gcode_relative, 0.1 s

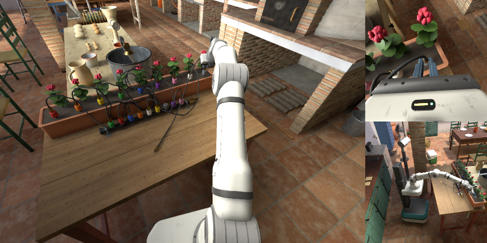R 891 -229 972, 66 -4 -75, -7 -100 -1, 13. Base. Camera 2 131 1446, 68 -16 -71, -23 -97 0

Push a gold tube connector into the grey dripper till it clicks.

G91 G1 X0.4 Y-0.4 Z-0.7 A0.0 B0.0 C0.0 S0.0
